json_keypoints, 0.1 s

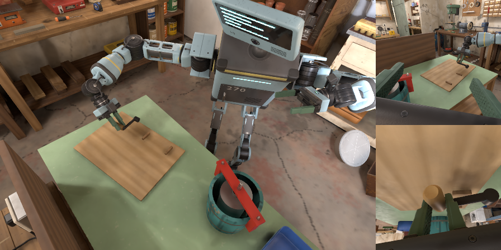R 415 -562 914, 29 60 -74, -95 30 -13, 23. L 395 92 1193, 29 -95 -9, -93 -26 -27, 110. Base. Camera 1028 -171 1714, -65 -8 -75, -18 98 5
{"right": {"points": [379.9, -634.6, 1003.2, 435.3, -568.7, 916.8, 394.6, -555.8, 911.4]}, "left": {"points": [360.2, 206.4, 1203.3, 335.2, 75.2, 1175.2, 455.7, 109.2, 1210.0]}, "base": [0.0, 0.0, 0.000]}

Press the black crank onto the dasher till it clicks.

{"right": {"points": [392.0, -594.1, 1023.0, 437.3, -525.9, 934.6, 418.2, -522.3, 929.9]}, "left": {"points": [360.3, 206.4, 1203.3, 335.3, 75.3, 1175.1, 455.9, 109.3, 1209.9]}, "base": [0.1, 0.1, 0.000]}
